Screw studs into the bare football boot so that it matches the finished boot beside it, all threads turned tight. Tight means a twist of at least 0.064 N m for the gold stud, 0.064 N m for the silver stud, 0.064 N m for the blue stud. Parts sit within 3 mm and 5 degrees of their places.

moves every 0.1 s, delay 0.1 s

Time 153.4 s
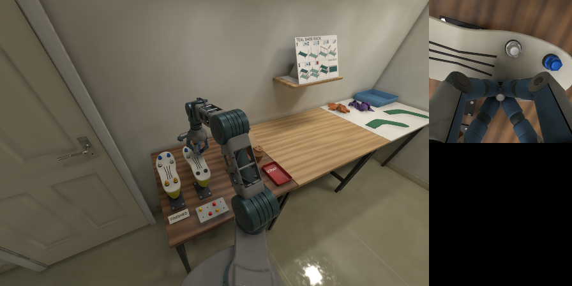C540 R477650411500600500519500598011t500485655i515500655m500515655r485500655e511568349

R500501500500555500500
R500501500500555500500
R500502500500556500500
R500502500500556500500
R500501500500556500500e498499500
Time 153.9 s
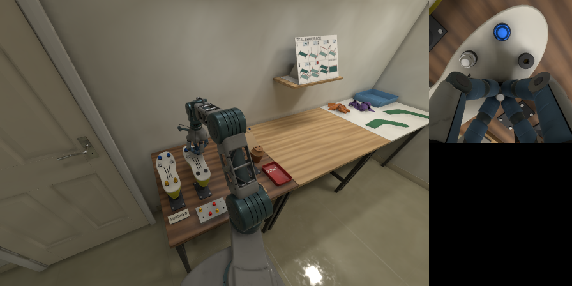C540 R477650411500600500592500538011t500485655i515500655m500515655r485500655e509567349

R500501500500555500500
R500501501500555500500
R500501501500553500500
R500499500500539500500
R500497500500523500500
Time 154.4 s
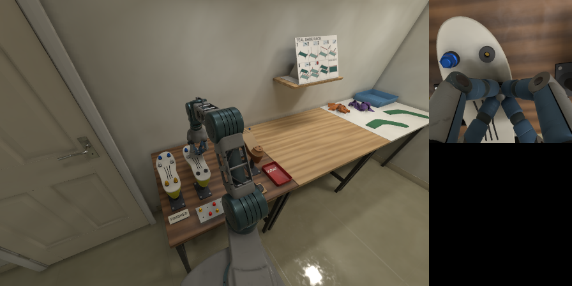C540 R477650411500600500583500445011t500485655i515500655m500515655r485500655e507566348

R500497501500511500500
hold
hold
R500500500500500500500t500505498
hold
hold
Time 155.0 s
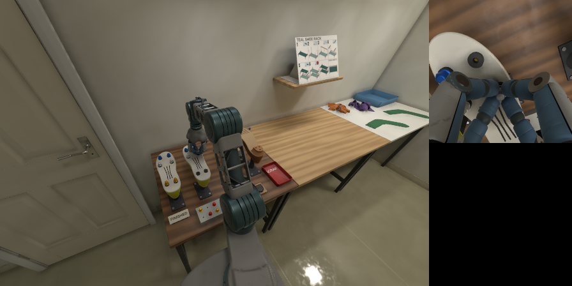C540 R477650411500600500569500428012t500484656i515500655m500515655r485500655e506566348

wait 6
R500499500500501500500t500502499i495500498m500495498r505500498
R500498500t500499500i501500500m500501500r499500500
Rt500498500i502500500m500502500r498500500
R500498500500495500500t500496500i504500500m500504500r496500500
R500499500500476500500
R500500500500455500500t500497500i504500500m500503500r496500500
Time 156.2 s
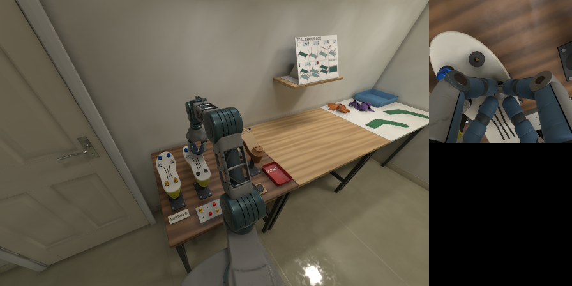C540 R477649411500600500573500432018t500481656i518500656m500518656r482500656e506566348

R500500500500445500500t500497501i504500501m500504501r496500501
R500500500500443500500t500497501i504500501
R500500500500442500500t500497501m500503501r497500501
R501500500500442500500t500498501i502500501m500502501r498500501
R501500500500442500500i502500501
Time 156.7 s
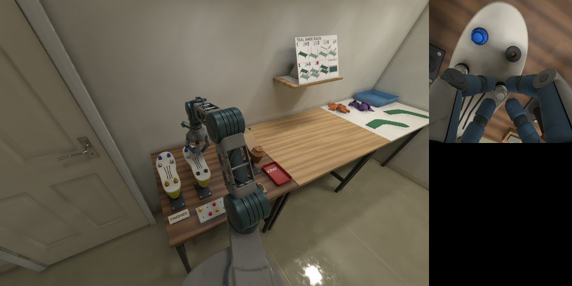C540 R477650411500600500597500524027t500477657i522500656m500523657r477500657e508567348

R500500500500442501500
R500500500500443500500e508505503
R500500500500443500500m500501500
R500500500500443500500
R500500500500442500500
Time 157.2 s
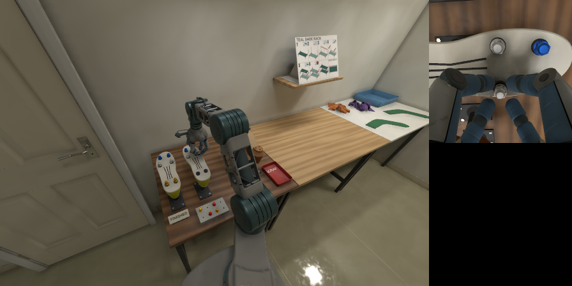C540 R477650411500600500530500596029t500476658i524500657m500524657r476500657e511568349

R500500500500442500500
R501499500500442500500
R500500500500443500500
R499500500500443500500
R499500500500442500500
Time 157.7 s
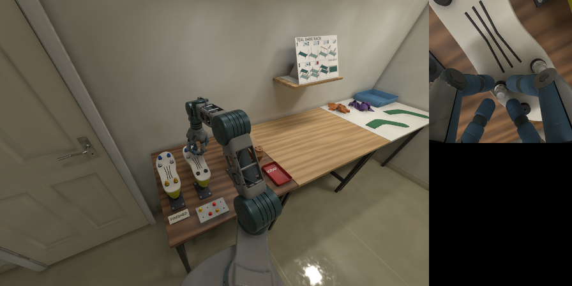C540 R478650411500600500433500574029t500476658i524500657m500524657r476500657e513569350

R500500500500442500500
R501500500500443500500
R500500500500443500500
R500500500501442500500e504505501
R500500500501442500500t500504500i497500500m500496500r503500500
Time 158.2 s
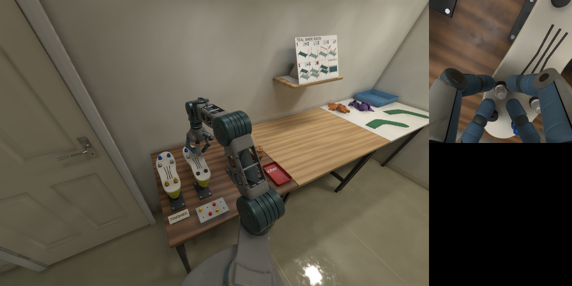C540 R477650411500600500402500480029t500476658i524500657m500524657r476500657e514571350

R500500500500443500500t500504498i495500498m500495498r505500498
R499500500500443500500t500503500i497500500m500497500r503500500
R500501500500442500500t500503499i495500498m500495498r505500498
R501501500501442500500t500498501i502500501m500502501r498500501
R500501500501442500500t500503499i494500498m500494498r506500498
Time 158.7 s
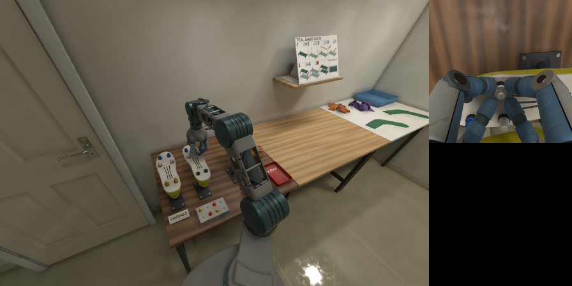C540 R477650411500600500467500405020t500480657i519500656m500519656r481500656e515573351

R500501500500446500500t500503500i498500501m500498501r502500501
R500501500500464500500t500507500i494500501m500494501r505500501e502505501
R500501500500485500500t500501499i498500499m500498499r502500499
R500500500500496500500t500504497i492500495m500492495r509500495
R500500500500501500500t500507495i487500491m500486491r514500491
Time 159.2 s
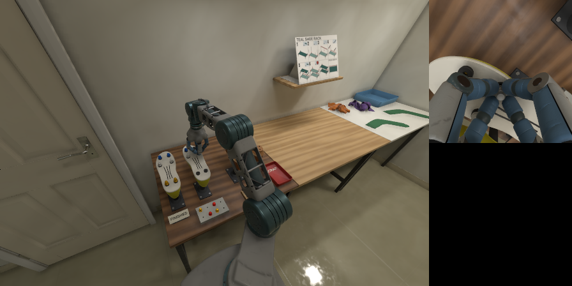C540 R477650411500600500530500405014t500484656i516500657m500517657r484500657e515574351

R500500500500521500500m500487492
R500499500500544500500i488500493m500488493r512500493
R500499500500556500500
R500499500500558500500
R500499500500558500500
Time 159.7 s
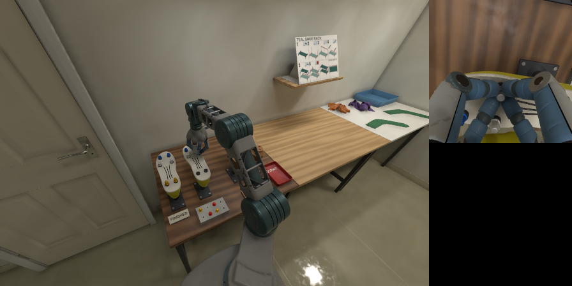C540 R477650411500600500471500404011t500485655i515500655m500515655r485500655e515573351

R500499500500558500500e500499500
R500499500500558500500
R500499500500558500500
R500499500500558500500
R500499500500558500500
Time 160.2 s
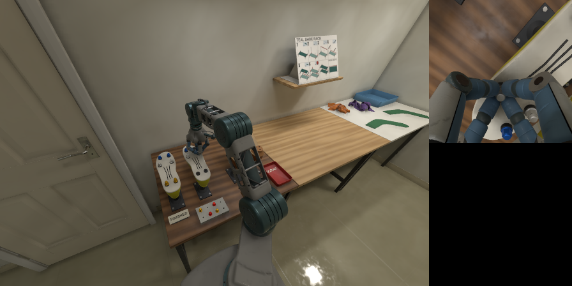C540 R477651411500600500403500477011t500485655i515500655m500515655r485500655e514572350

R500499500499558500500
R500499500499557500500
R500499500500557500500
R500499500500558500500
R500499500500558500500e499499500
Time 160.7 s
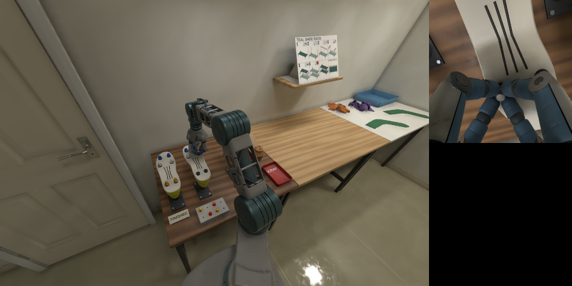C540 R477651411500600500430500572011t500485655i515500655m500515655r485500655e512570350

R500499500500558500500
R500499500500558500500
R500499501500558500500
R500499501500558500500
R500499500500558500500
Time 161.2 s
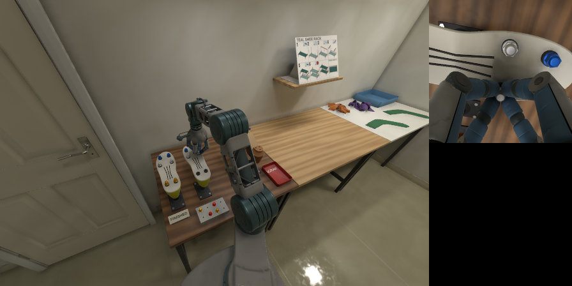C540 R477651411500600500527500596011t500485655i515500655m500515655r485500655e511569350

R500499500500558500500
R500499501500558500500
R500499501501558500500e499498498
R500499500501558500500
R500499500500558500500
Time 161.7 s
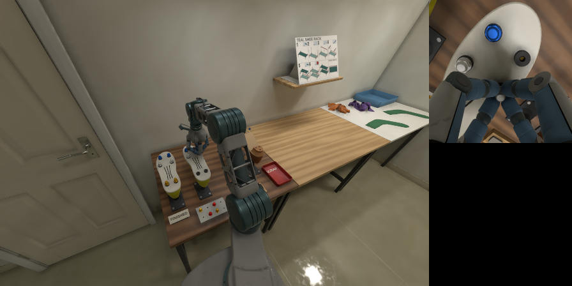C540 R477651411500600500597500525011t500485655i515500655m500515655r485500655e509567349

R500499501500558500500
R500499500500557500500
R500499500500554500500t500504498i492499496m500491496r509499495
R500499500500536500500t500501500i497500499m500497499r503500499
R500499500500516500500t500499500i501500500m500501500r499500500
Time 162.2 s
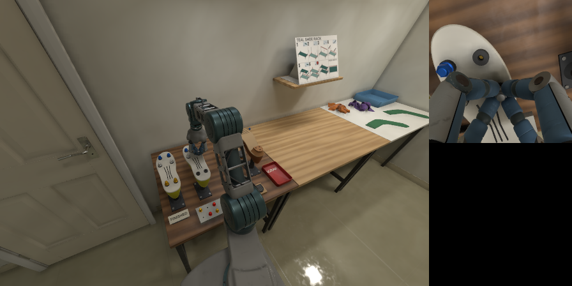C540 R477651411500600500574500433011t500485655i515500655m500515655r485500655e506566348

Ri500500499
Rt500501499i499500499m500499499r501500499
hold
Rt500501500
hold
Rt500497500i502500500m500502500r498500500
R500499500500498500500i503500500r497500500
R500499500500486500500t500497499m500503499
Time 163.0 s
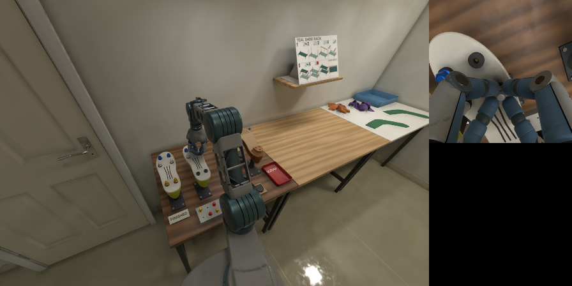C540 R477651411500600500570500428015t500483655i517500655m500517656r483500656e506566348

R500500500500466500500t500498500i503500500m500502500r497500500
R500500500500451500500t500497501i503500501m500503501r497500501
R500500500500444500500t500496503i503500502m500503502r496500502
R500500500501443500500t500497502i503500502m500504502e508503502
R501500500501442500500t500498501
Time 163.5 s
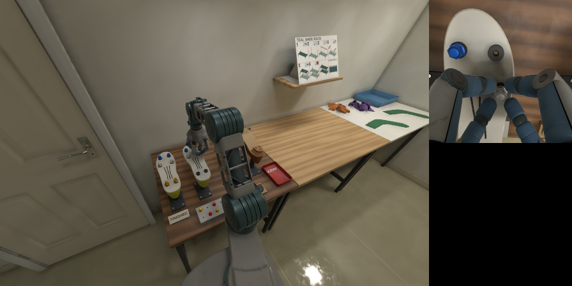C540 R477651411500600500598500482023t500478656i521500656m500521656r479500656e507566348

R501500500500442500500
R500500500500443500500i501500500r499500500
R499500500500443500500
R501500500500442500500
R501500500500442500500
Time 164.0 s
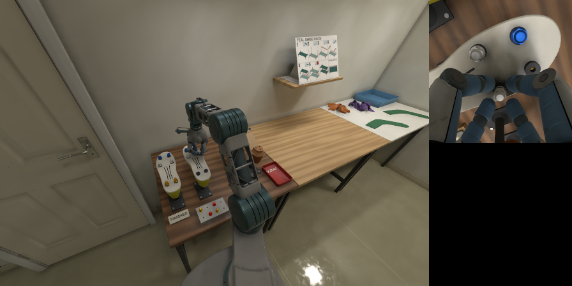C540 R477651411500600500566500576028t500477657i523500657m500524657r476500657e510568349

R500500500500443500500
R500500500500443500500
R499500500500442500500e505506502
R500500500500442500500
R501499500500443500500
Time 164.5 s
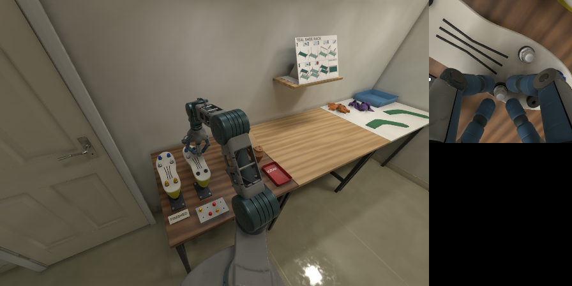C540 R477651411500600500468500595028t500477657i524500657m500524657r476500657e512569350

R500500500500443500500
R499500500500442500500
R499500500500442500500
R500500500501443500500
R500500500501443500500
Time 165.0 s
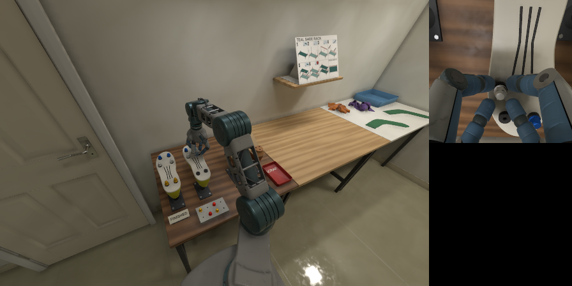C540 R477650411499600500402500521028t500477657i524500657m500524657r476500657e513571350

R500500500500442500500
R500500500500442500500t500501500i498500499m500498499r502500499
R500500500500442500500t500504498i492500497m500492497r508500497e504505500
R500499500501443500500t500501499i498500499m500498499r502500499
R501500500501443500500t500504498i493500497m500493497r508500497
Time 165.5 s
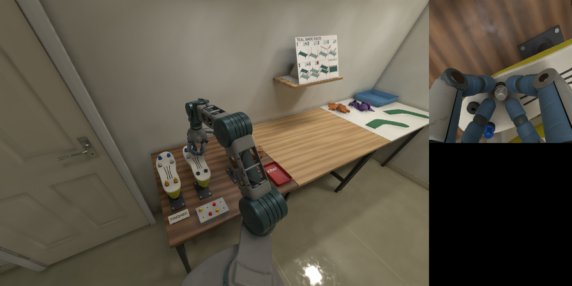C540 R477650411499600500432499426025t500478657i522500656m500522656r478500657e515572351

R500500500500442500500t500507497i489500495m500488495r512500495
R500500500500442500500t500509496i486500493m500486493r514500493
R500500500500454500500t500504503i505500504m500506503r493500503
R501500500501475500500t500495503i504500502m500503502r496500502
R500500500500491500500t500499500i497500499m500495498r504500499
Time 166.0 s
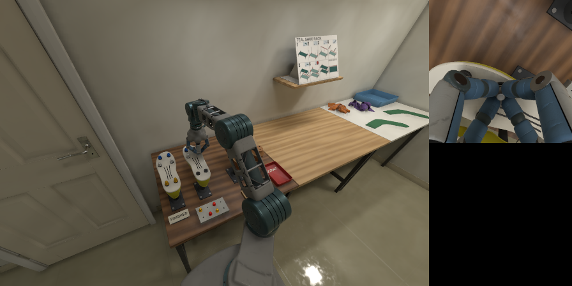C540 R477650411500600500523500403013t500484655i515500654m500516655r485500654e515574351

R500500500500497500500t500504496i488500494m500486494r513500494
R500500500500511500500t500510495i484500492m500483492r517500492
R500500501500534500500t500506498i489500496m500488495r512500495
R500500501500551500500t500507498i488500495m500486494r513500494e500500500
R500500501500557500500t500507497i487500494m500485493r514500493
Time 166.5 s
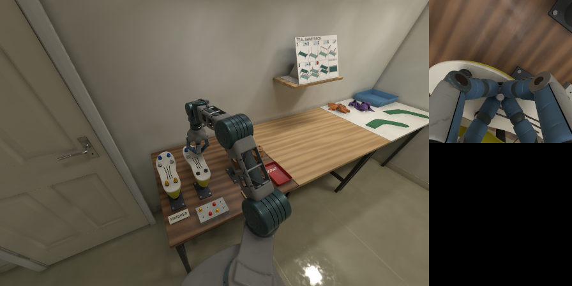C540 R477650411500600500511500401012t500484655i514500655m500515655r486500655e515573351

R500500500500558500500i487500493m500485492
R500501501500559500500
R500501501500559500500
R500501501500558500500
R500501501500558500500
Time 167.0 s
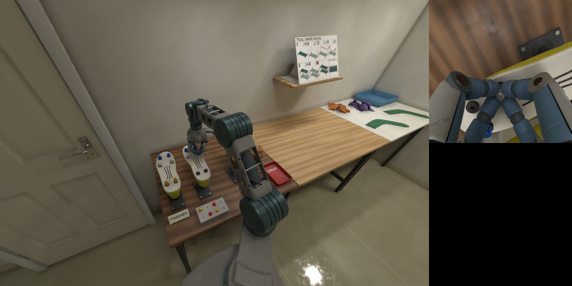C540 R477650411500600500420500440012t500484655i514500655m500515656r486500655e514572351

R500501500500558500500e499499500
R500501500499558500500
R501501500499558500500
R500501500500558500500
R500501500500558500500
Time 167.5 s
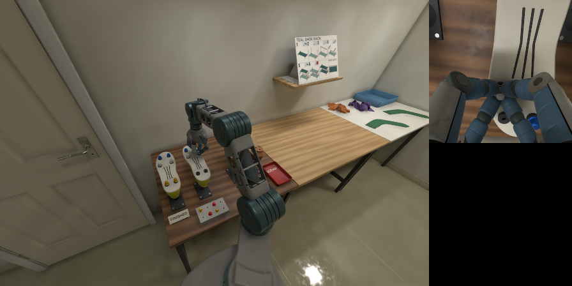C540 R477650411500600500408500538012t500484655i514500655m500515656r486500655e513571350

R500501500500557500500
R500501500500557500500
R500501500500558500500
R500501500500558500500
R500501500500558500500e499500500
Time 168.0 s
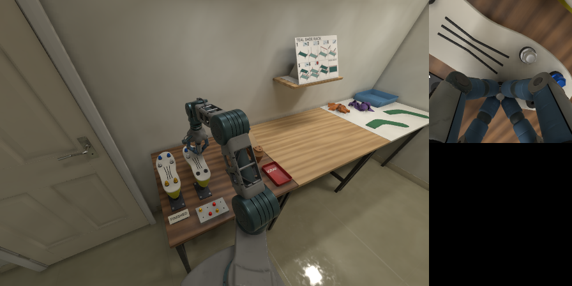C540 R477650411500600500486500599012t500484655i514500655m500515656r486500655e511569350

R500501500500558501500
R500501500500558501500
R500501500499558500500
R500501500499558500500
R500501500500558500500
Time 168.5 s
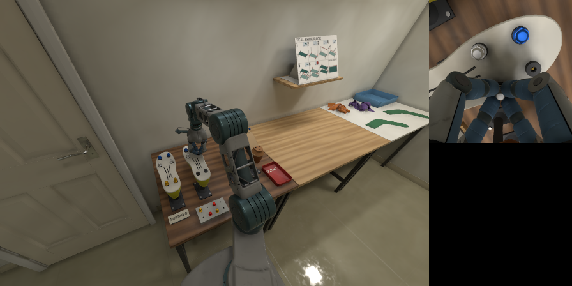C540 R477650411500600500578500562012t500484655i514500655m500515656r486500655e510568349

R500501500500558500500
R500501500500557500500
R500501500500557500500
R500500501500558500500e496499499
R500501501500546500500t500503498i493500496m500492496r507500496
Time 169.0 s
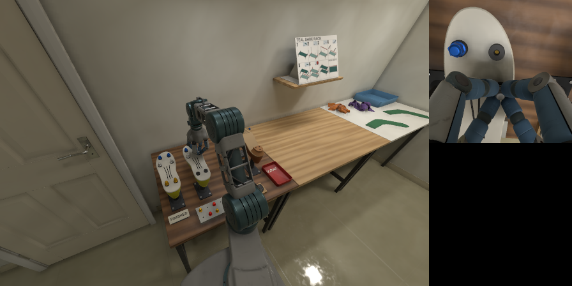C540 R477650411499600500593501464012t500484655i514500655m500515656r486500655e507566348

R500501501500525500500t500499500i501500500m500499500r501500500
R500501501500509500500m500501500r499500500
hold
hold
hold
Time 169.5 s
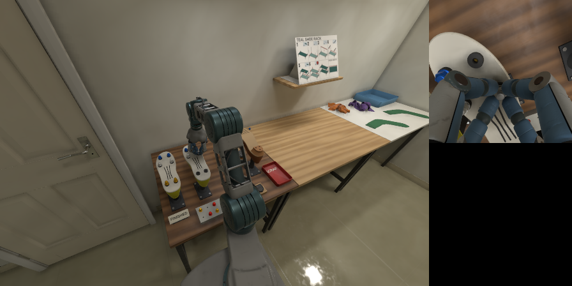C540 R477650411499600500569500428015t500483656i516500655m500517656r484500656e506566348

R499500500
Rt500497500i503500500m500502499r499500499
R500500500500498500500r498500499
R500500500500494500500
R500500500500477500500t500499500m500502500r498500500
R500500500500458500500t500499501i503500501m500503501r497500501
R500500500500446500500t500498502i504500502m500503502r496500502
